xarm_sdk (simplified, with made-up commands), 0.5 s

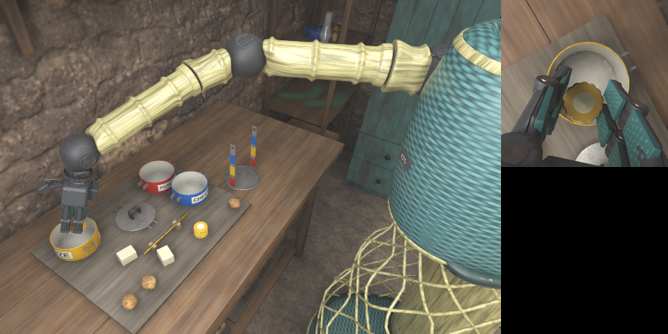R 1019 51 121, 30 10 -95, 26 -96 -1, 41. Base. Camera 534 633 824, 2 -77 -63, -100 -6 4
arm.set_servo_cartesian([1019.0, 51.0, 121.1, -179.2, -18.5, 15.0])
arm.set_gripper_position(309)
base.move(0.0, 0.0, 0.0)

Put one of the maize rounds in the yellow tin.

arm.set_servo_cartesian([1019.2, 43.7, 82.8, -179.7, -18.3, 15.2])
arm.set_gripper_position(274)
base.move(0.2, 0.0, 0.0)
